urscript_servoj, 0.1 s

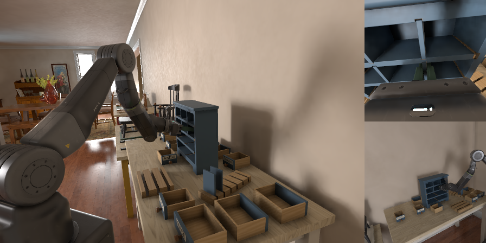R joints -91 60 83 -115 55 146, 189 716 988, 74 63 -24, 65 -76 0, 7. Torso joints 488. Base. Camera 533 -231 1252, -38 90 -21, 93 37 -4
servoj([-1.5817, 1.0515, 1.4404, -2.0114, 0.9628, 2.5424])
rq_move(238)
set_torso([0.488])
set_base([0.000, 0.000, 0.0000])

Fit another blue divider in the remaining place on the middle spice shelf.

servoj([-1.5806, 1.0520, 1.4432, -2.0148, 0.9635, 2.5459])
rq_move(198)
set_base([0.000, 0.000, -0.0002])
